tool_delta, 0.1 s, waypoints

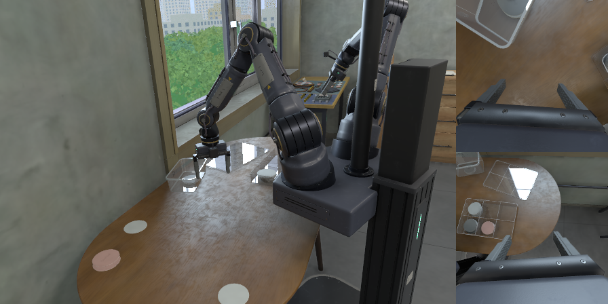R 443 335 1575, -50 86 13, 26 0 97, 88. L -91 537 1147, 0 100 0, 95 0 30, 110. Base. Camera 1398, -2 37 93, 100 6 0

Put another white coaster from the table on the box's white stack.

R501499500500500500500 L477409510500500500500 B500500500
